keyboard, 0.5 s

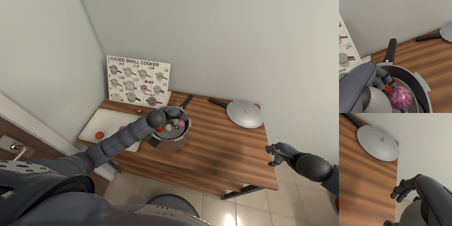R 451 595 203, 0 100 -1, 51 1 86, 42, tips 14 18 124, 24 75 126, 7 76 125, -10 40 66, -21 39 59. L 48 586 382, 34 94 -2, -16 4 -99, 25, tips 15 -17 124, 15 -70 125, 6 -44 66, -10 -42 59, -22 -40 53. Base. Camera 727, 0 80 61, 100 0 0

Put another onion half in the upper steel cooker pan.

R> x1 L> f42 x15
